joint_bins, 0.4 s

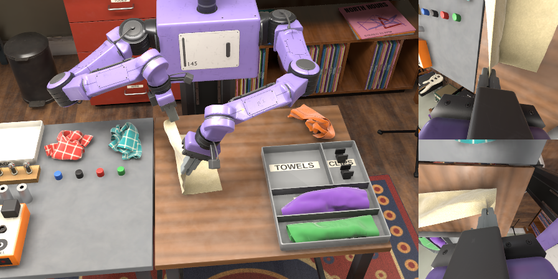R joints 65 54 131 136 -36 -128 -158, 332 -133 115, 1 22 -98, -98 -20 -5, 2. L joints 92 8 97 65 -49 -89 -98, 552 -101 115, 0 -46 -89, 1 89 -46, 6. Torso joints 617. Base. Camera 1461 -80 1177, -69 4 -72, 8 100 -2

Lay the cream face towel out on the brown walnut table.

140 98 104 120 123 115 134 8 116 153 135 154 119 134 122 13 128 128 128 128
